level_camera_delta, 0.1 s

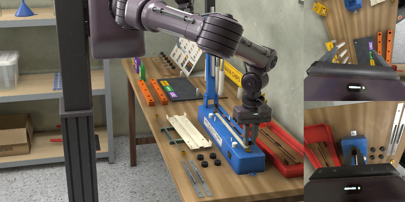R 312 626 1161, 0 100 0, -98 0 -19, 15. L 174 446 1744, 21 98 -7, -97 22 7, 110. Base. Camera 726, 0 38 92, 100 1 0

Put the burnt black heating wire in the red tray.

R516485497501499500485 L500500500 B500500500
